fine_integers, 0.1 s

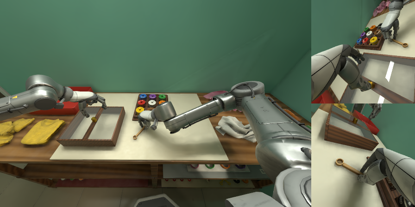R 528 -1 28, 1 11 -99, 69 72 9, 1, tips 16 38 135, 17 63 136, 7 47 80, -11 44 71. L 582 250 153, 2 -2 -100, -63 78 -3, 74, tips 11 -6 134, 26 -97 135, 6 -95 135, -11 -43 71. Base. Camera 138 -12 565, 74 -12 -67, -16 -99 0
52788,-68,2750,-11538,-28834,-1684,106,1642,3800,13474,1730,6343,13595,658,4708,8028,-1064,4382,7130,58238,24968,15264,-10497,29509,-432,7361,1129,-610,13400,2554,-9730,13540,649,-9452,13530,-1070,-4337,7123,0,0,0

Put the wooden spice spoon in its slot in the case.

52718,-52,2478,-11522,-28766,-1787,60,1742,5094,13018,1926,5101,13134,659,4708,7671,-1064,4381,6879,58180,26947,14053,-8582,30057,-731,5605,1330,-1613,13402,2555,-8797,13543,649,-8406,13531,-1068,-4337,7132,3,-6,0
